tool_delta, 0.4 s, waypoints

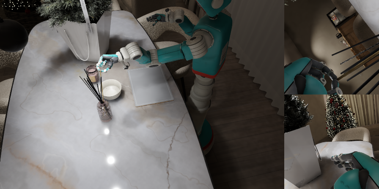R 32 693 1127, -86 32 -41, -42 1 91, 63, tips 10 -8 81, 14 69 82, 3 70 83, -8 70 80, -19 69 68. L -185 606 630, -47 28 -84, 88 19 -44, 0, tips 11 -25 72, 13 -34 74, 4 -29 42, -6 -26 38, -13 -25 36. Camera 933, -2 77 64, 100 2 0

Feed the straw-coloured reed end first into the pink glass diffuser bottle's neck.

R500501500500500500500 L500500500500500500501t500503500i500497500m500500501r500500500l500499501
